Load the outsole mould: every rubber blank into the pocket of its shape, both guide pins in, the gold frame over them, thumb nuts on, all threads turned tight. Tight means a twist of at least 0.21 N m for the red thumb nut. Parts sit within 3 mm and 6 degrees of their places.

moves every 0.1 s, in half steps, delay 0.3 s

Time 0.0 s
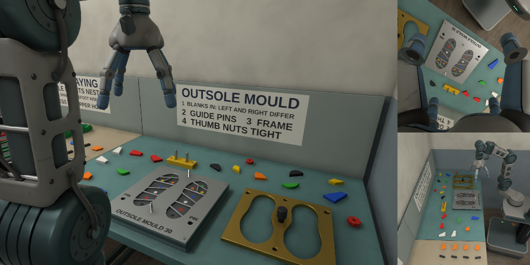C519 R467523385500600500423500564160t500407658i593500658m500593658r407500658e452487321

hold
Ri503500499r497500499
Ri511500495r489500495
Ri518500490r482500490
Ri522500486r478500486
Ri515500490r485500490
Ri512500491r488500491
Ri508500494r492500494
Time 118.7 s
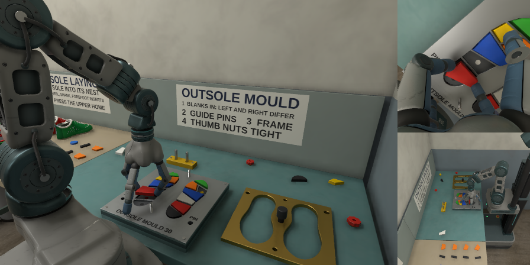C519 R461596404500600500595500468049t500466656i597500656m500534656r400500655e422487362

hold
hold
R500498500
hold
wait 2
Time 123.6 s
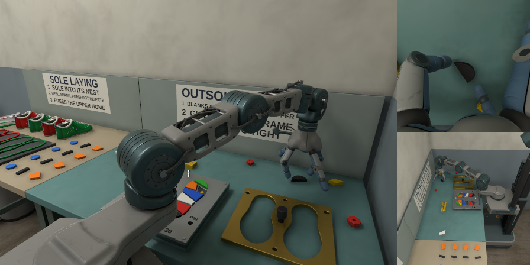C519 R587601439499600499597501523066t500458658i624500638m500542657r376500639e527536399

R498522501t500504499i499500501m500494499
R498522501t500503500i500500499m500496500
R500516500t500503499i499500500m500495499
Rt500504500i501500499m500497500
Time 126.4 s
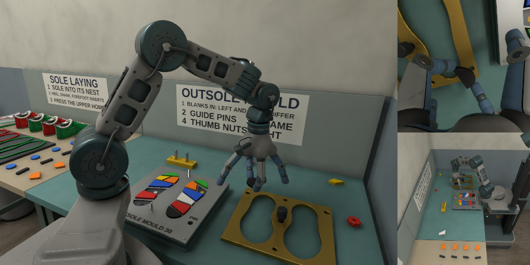C519 R538592409500600501487499599047t500467656i600500655m500533657r403500656e479498385

R383500485498432501500
R381498486498432501500
R383500485498432501500
R383500485498434501500
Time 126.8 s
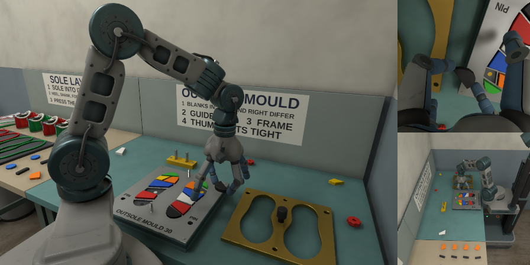C519 R513592404500600501438499579047t500467656i597500656m500533657r403500656e458492379

R383500485498434501500
R383500485498434501500
R388502486498436501500
R399508487499442503500
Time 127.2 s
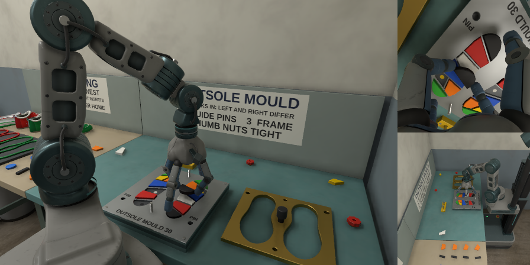C519 R488592401501600500408500539047t500467656i597500656m500533657r403500656e438488371

R414514489499450503500e460502452
R447520494499468503500
R472522493500486500500
R494514501500496500500
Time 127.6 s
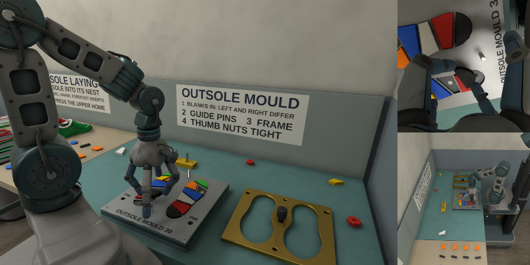C519 R465594398500600500400500495047t500467656i597500656m500533657r403500656e421487360

hold
hold
hold
R503502501500506500500
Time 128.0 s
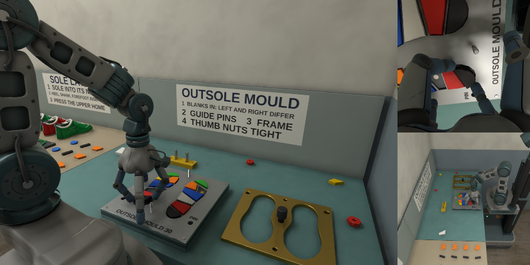C519 R460597397500600500401500484047t500467656i597500656m500533657r403500656e419487357

R504504498500510500500
hold
R502502499t500504499m500491497
R500502500t500501500m500497499
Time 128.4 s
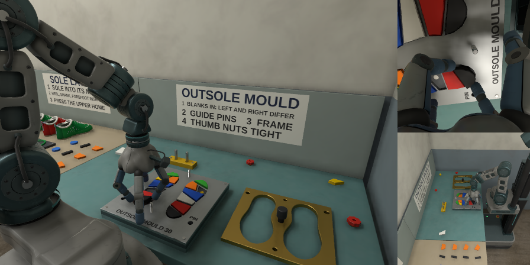C519 R460597397500600500401500486047t500467656i597500656m500533657r403500656e419487357

Rt500499500m500501500
Rt500497500m500503500
Rt500497500m500504500
hold
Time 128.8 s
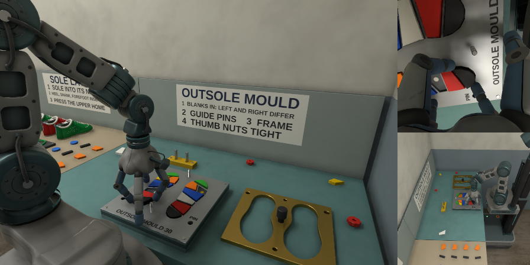C519 R460598396500600500401500488049t500466657i597500656m500533657r403500656e420487357

Rt500498500i508500496m500503500r492500496
Rt500498500i517500490r483500490
Ri518500489m500502500r482500489
Ri516500489r483500488
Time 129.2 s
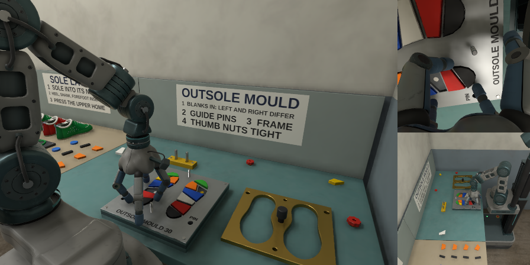C519 R460598396500600500401500488056t500463657i597500656m500537657r403500656e420487357

R501496502500502500500t500499501i511500491r488500491
R501484511500512500500i508500493
R503474525500526500500t500504500i506500495m500496500r495500496
R505476548500548500500t500505500
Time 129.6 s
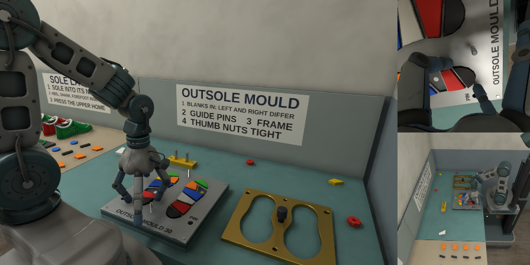C519 R460598397500600500401500488059t500461657i617500644m500539657r383500644e420487357

R505482568500568500500t500505500
R505490577500578500500t500504500m500496500
R505496577501578502500t500502500i499500501m500498500
R506500576501578502500t500505498i497500502m500493498r503500503
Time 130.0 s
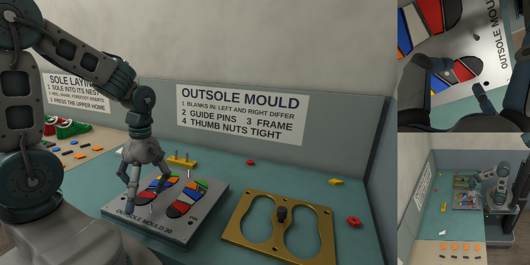C519 R461593404500600500401500515053t500464657i624500638m500536657r376500638e420487359

R506500576502578499500t500502500i499500500m500499500r501500500
R505500577502580499500t500504499i498500502m500495499r502500502
R505500577503580501500t500499500i501500499m500500501r499500499
R503500578503578501500t500498501m500501501r499500499e519524551
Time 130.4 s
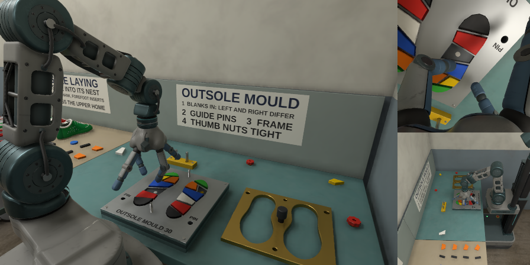C519 R462592421500600499426501567044t500469657i623500639m500532656r377500639e426489369

R498500576502578499500t500497501i501500499
R488500574502578499500r499500499
R479500574502580499500
R465500573503580501500
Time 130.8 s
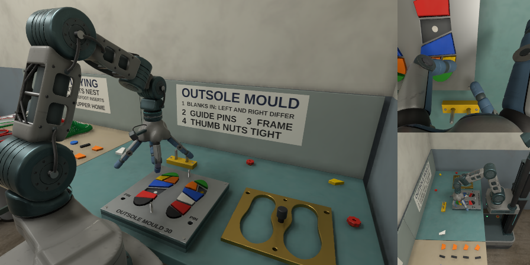C519 R462592437500600499475501597044t500468657i623500639m500531657r377500639e431492380

R449500572503578501500
R438500570500578500500
R428500568500578500500
R424500568503578501500
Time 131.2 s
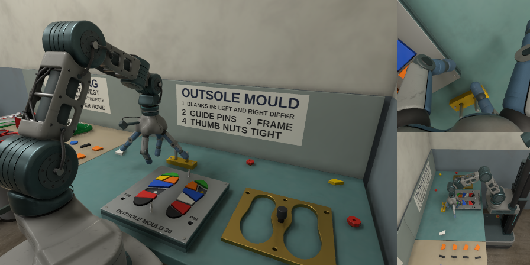C519 R456592453500600500533500594046t500467657i624500638m500532657r376500638e432497391

R424500568503578501500
R424500570503580501500e473542547
R424500570502580499500
R422502569502578499500
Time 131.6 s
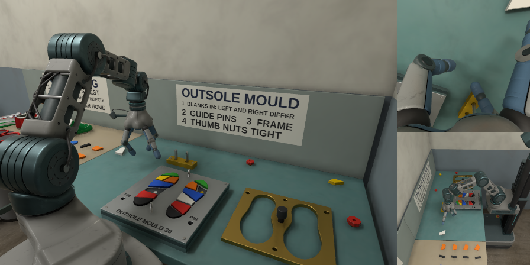C519 R441592468500600499580500560046t500467657i624500638m500532657r376500638e428502400

R424506568503578501500
R429518566501574502500
R436530558501566502500
R457540542503546501500
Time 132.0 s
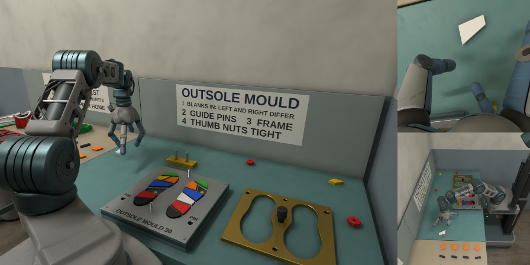C519 R424592483501600499600499506046t500467657i624500638m500532657r376500638e422512411

R481540520503524501500
R496524506
hold
hold
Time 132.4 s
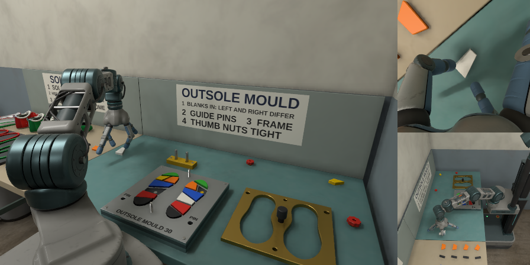C519 R412599493500600499594499465046t500467657i624500638m500532657r376500638e419524422

R500500500
R500502500t500504500m500497500
R502510499t500503499i499500501m500496499r501500501
R501518497t500503500i501500500m500497500r500500499
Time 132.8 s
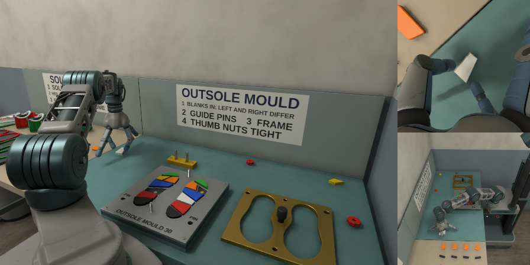C519 R412601494500600500593500464046t500467657i624500638m500532657r376500638e419526423

R501520497t500502499i499500500m500497499r501500500
R501518497t500503501i501500499m500497501r499500499
R502510499t500504501m500497501
Rm500497501
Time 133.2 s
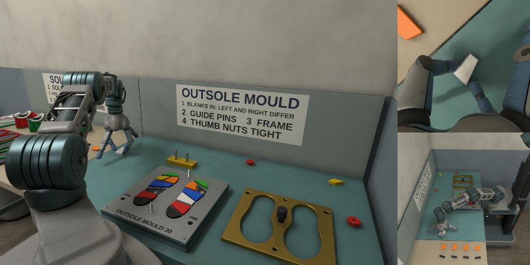C519 R412604493500600500593500464039t500471657i624500638m500529657r377500639e419526423

Rt500502499m500498499
Rt500505498i497500503m500492497r503500503
R500502500t500508497i493500506m500488495r507500506
R500498500t500508497m500487495
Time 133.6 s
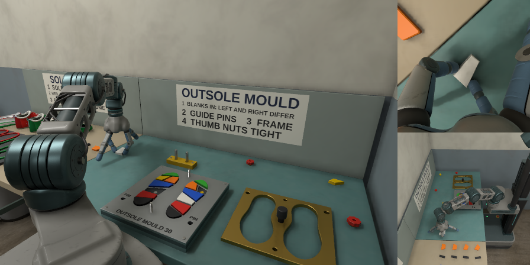C519 R412605493500600500593500464033t500474658i625500638m500526658r376500638e418526423

R502484499500498500500t500506497i493500506m500490496r507500506
R508466494500496500500t500503499i493500505m500495498r507500505
R525450478500488500500i493500505m500496499r507500505e504470476
R544444462500480500500e510452460
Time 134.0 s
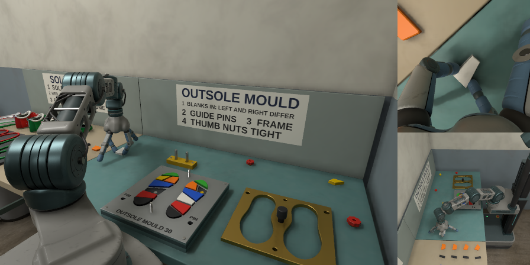C519 R412605493500600500593500464029t500476657i619500643m500524657r381500643e418526423

R562458443500472500500i495500503m500495498r505500503e518440448
R577476434500466500500i494500503m500493497r505500503e523440441
R585492426499462498500t500504498i493500504m500492496r507500504e523450445
R586496423499460498500t500505498i493500504m500491496r507500504e523458445
